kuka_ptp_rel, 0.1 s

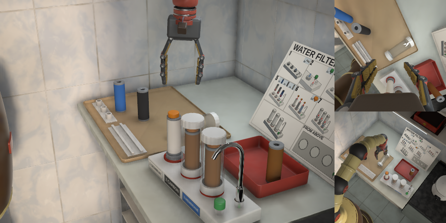R joints -20 43 28 66 1 47 -53, 675 232 1003, -6 -1 -100, 95 -31 -5, 84. Torso joints 426. Base. Camera 329 -956 1471, 22 88 -42, 97 -25 -1

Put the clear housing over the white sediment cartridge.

PTP_REL {A1 0.07, A2 2.69, A3 -1.70, A4 -3.07, A5 -0.12, A6 2.59, A7 4.00}
